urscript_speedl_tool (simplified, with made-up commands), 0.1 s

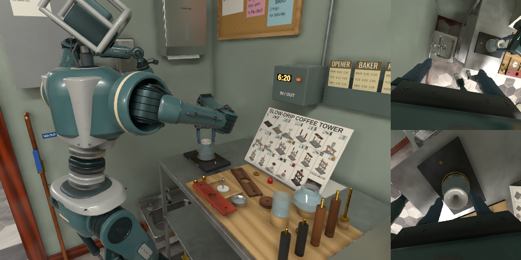R 44 449 1109, 0 100 1, 97 0 24, 65. L -237 218 1282, 29 95 8, 50 -8 -86, 110. Base. Camera 566, -1 33 94, 100 2 0

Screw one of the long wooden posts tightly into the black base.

right: speedl(in_tool([-0.009, 0.000, -0.080, 0.00, 0.00, 0.00]), a=5)
right: rq_move(105)
left: speedl(in_tool([0.000, 0.000, 0.000, 0.00, 0.00, 0.00]), a=5)
left: rq_move(0)
set_base([0.000, 0.000, 0.00])
